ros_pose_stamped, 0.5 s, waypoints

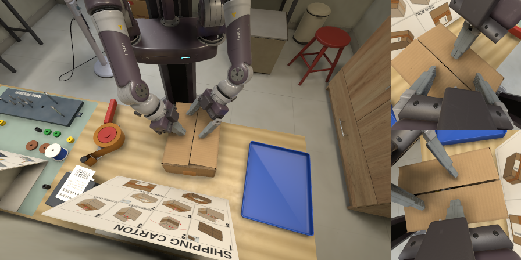R 513 54 125, 8 49 -87, 98 -18 0, 0. L 484 111 131, 27 -58 -77, -91 -41 -1, 94. Base. Camera 813 103 680, -48 0 -88, 3 100 -1
right_pose: {position: {x: 0.5131, y: 0.0535, z: 0.1246}, orientation: {x: -0.741, y: -0.620, z: -0.195, w: 0.167}}
right_gripper: {position: 0.0000}
left_pose: {position: {x: 0.4839, y: 0.1111, z: 0.1311}, orientation: {x: 0.789, y: -0.511, z: 0.290, w: 0.179}}
left_gripper: {position: 0.0937}
base: {forward: 0.0000, left: 0.0000, turn_left: 0.000}

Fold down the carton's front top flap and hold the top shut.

right_pose: {position: {x: 0.5113, y: 0.0528, z: 0.1203}, orientation: {x: -0.742, y: -0.620, z: -0.191, w: 0.167}}
right_gripper: {position: 0.0050}
left_pose: {position: {x: 0.4839, y: 0.1117, z: 0.1236}, orientation: {x: 0.791, y: -0.509, z: 0.285, w: 0.182}}
left_gripper: {position: 0.0940}
base: {forward: 0.0001, left: 0.0002, turn_left: 0.000}
